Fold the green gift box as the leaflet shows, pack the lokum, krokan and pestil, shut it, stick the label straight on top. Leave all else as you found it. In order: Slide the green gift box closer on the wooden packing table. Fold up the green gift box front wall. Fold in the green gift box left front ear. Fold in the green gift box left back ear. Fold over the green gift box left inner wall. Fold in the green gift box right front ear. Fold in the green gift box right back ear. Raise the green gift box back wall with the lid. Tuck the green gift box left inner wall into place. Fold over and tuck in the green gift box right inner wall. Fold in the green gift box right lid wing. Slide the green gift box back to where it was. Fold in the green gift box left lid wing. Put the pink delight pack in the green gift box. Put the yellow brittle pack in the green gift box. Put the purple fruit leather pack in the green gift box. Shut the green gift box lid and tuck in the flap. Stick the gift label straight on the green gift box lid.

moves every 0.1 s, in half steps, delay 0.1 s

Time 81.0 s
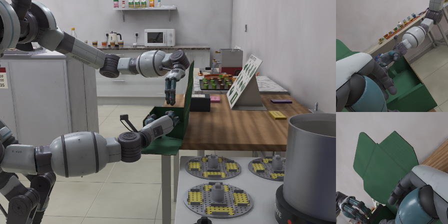C514 R492590578498501600598479503036t529533653i530590654m507590654e360596490 L504588639494593464515537592032t521468653i530416655m506416654e419558733

L500536500493500502500
L502532501496498501500
L502528501m499500501
L503526499501500503500
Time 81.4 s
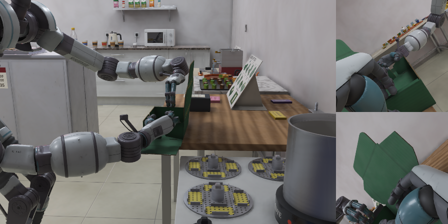C514 R491590578497501600598479503036t529533653i530590654m507590654e360596490 L504591639494591458515542589033t521468653i530415655m506414653e417561733

Lm499502502
Li499501500
Lm500503502
Lm500503503
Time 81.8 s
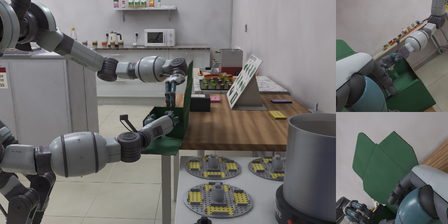C514 R491590578497501600598479503036t529533653i530590654m507590654e360596490 L503591639494590457515543589033t521468653i529416655m506415653e417561732

R501512503 L503516499t500497500i500503500m500501501
R502496501 L503500499t500496500i500505500m500504501e505486506
R499476491501500498500 L499480489509498499500i501501500
R491454476495500490500 L494456473515496492500t500497500m500504500
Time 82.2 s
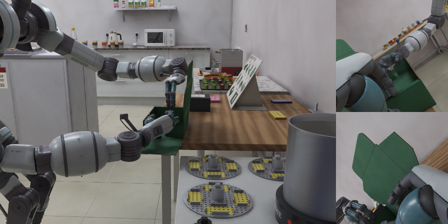C514 R491588577497501600598480503041t523528653i530590654m506590654e360595488 L504590638494591459514541590026t521465653i530419655m506418655e417560733

R481450460488498479500e488476465 L485446455520492483500t500497500i500498500m500505500
R473464447481496473500 L476460442526490477500t500497500m500505500
R474486443480494471500 L472484435527490475500t500501500i500501500m500499500
R478496445478494470500 L476492430527490475500t501494499i500507499m500501499
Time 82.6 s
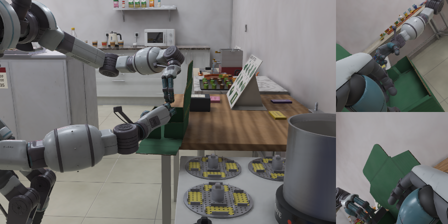C514 R487581568497513599593464508043t521526653i530590654m506590654e357590482 L500582628509596475513524596022t521462653i530417655m506422654e419554736

R484502451476494469500 L477502432527488475500t500500501i500502500m500501500e521478492
R487504454476494469500 L477516432527488475500t500498500i500503500e524484484
R490506457476494469500 L481544448521492481500t500497499i500503499m500501500e512504483
R494510460476494469500 L488580471509496490500t501486496i500510497m500504498e494528486
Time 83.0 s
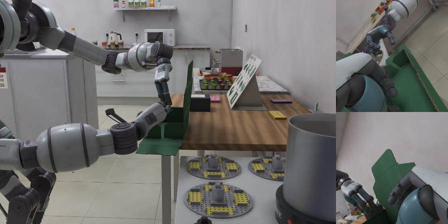C514 R484582558498530595583447518043t521526653i530590654m506590654e355588479 L497586616525597494508504600017t522459653i530422654m506423654e424552733

R497512463476494469500 L496600492t500501500i500501500m500501500e481538494
R498514468478494470500 L497598501t500499500i500500501m500501500
R498512468476494469500 L499574502t500495499i500503500m500502500
R496514465476494469500e504488489 L498552499t499504502i500499501m500499501
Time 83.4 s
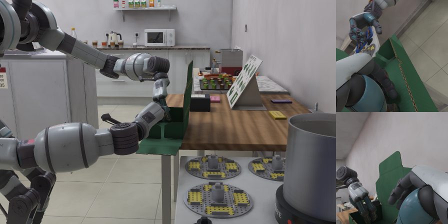C514 R484586551503545589569435531043t521526653i530590654m506590654e356588478 L497604615526596495508503600008t522454651i530426654m506425654e420559731

R497512463476494469500 L500532500501500498500t499506502
R496514465476494469500 L500524500
R496516467476494471500 L501524503i500496501m500499500
R498516466476496471500 Li500494501
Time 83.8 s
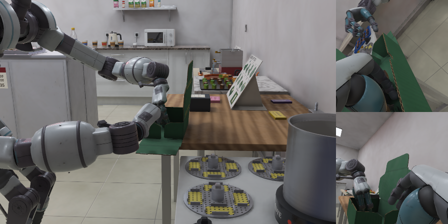C514 R483589544511558581552428545043t521526653i530590654m506590654e356585476 L496606615527596495508503600013t521459653i529428653m506424655e419560731

R500516466476496471500 Lt501502500
R500516466476494469500 L501524503i501493502
R498524466478494470500
R498536468477494472500e491496495 Lt501503501i501492503
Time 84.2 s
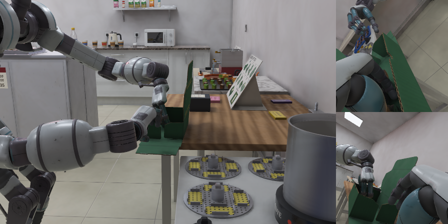C514 R483592536523567571535426558043t521526653i530590654m506590654e355585475 L497607615527596495508503600013t521459653i529427653m506424655e419560731

R499546477483496480500e492500499 Li501491503
R502542488491498489500 Lt502504501
R503536497 Li501490503
Li501489504
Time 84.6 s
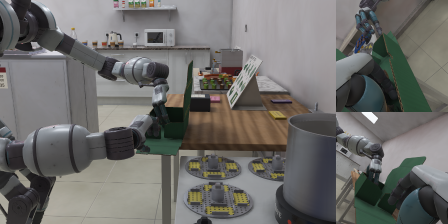C514 R482600533528569566527428564043t521526653i530590654m506590654e353586476 L497606615527596495508503600013t521459653i530427653m506424655e419560731

Li501488504
R502502501 Lt502504501i501487504
Li501486503
Lt501503501
Li502485503
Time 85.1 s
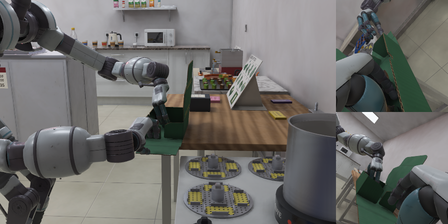C514 R482601533528570566527428564043t521526653i530590654m506590654e353586476 L497606615527596495508504600015t522460653i530427654m506424655e419560731

R503500499
Lt501504501i502485504
Li501484504
R503502499 Lt500504501
Lt500504501
Li501483504
R503504499 Li501482504
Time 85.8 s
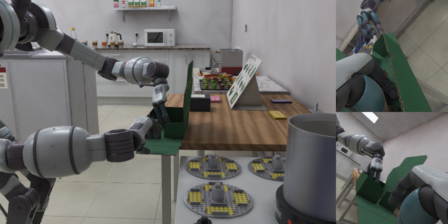C514 R482600533528570566527428564043t521526653i530590654m506590654e353586476 L497606615527596494508504600016t522461653i530426654m506424655e419560731

R502516501 L502530501
R499530504499502502500 L503536499i502481503
R501542511
R505544516 Lt500503500
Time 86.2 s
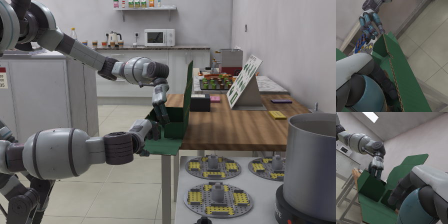C514 R481605534528570566528428564043t521526653i530590654m506590654e352587477 L497606615528596495508503600016t522461653i530425654m506424655e419560731

R516534524500500500500 L501536498i501481504
R522520530 Lt500503501
R526498525 Lt500502501i501480504
R522484515e518494497 Lt500498500i501493502m500501500
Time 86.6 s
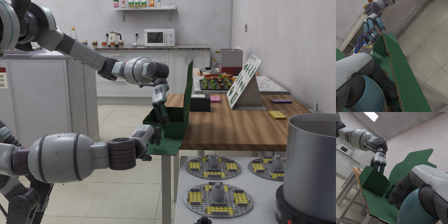C514 R484609539528570566528428564043t521526653i530590654m506590654e355590481 L497606615527596495508503600016t521461653i529425654m506424655e419560731

R517472507e512488489 Lt501494498i500501500m500502499
R509466505 Lt501495499
R510446507503496505500 Lt501496499
R517424514503490511500
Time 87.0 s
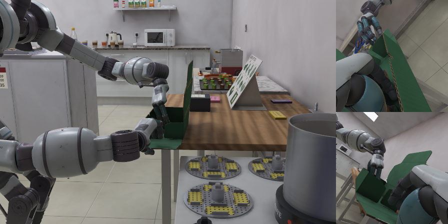C514 R486601540527570566528428564044t521526653i530590654m506590654e358587479 L496607614528596495508503600012t520459653i529429653m506425654e419560731

R524412529501488515500
R527416540497488516500e563458480
R529426555495490517500t500502499
R531434567490490518500
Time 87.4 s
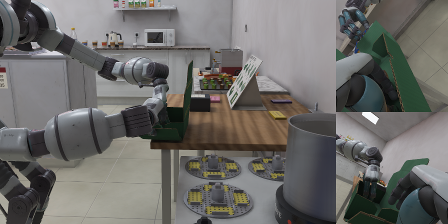C514 R489586547516572567529432567045t521524654i530590654m506590654e367582476 L496607614528596495508503600012t520459652i529429653m506425654e419560731

R532448579488492517500
R534458584489494515500t500502500
R533474588490500512500
R533484588493504510500t500502500e553486523
